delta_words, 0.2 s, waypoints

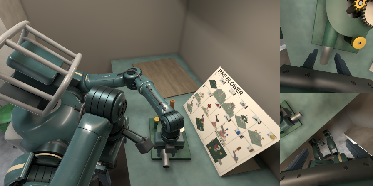R -62 430 219, -1 100 0, -26 0 -96, 110. L 113 659 360, 0 100 0, 100 0 1, 51. Base. Camera 733, 0 67 75, 100 -1 0

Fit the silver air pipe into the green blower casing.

R right 0 tipaway 0 L up 37 ccw 1 B500500500
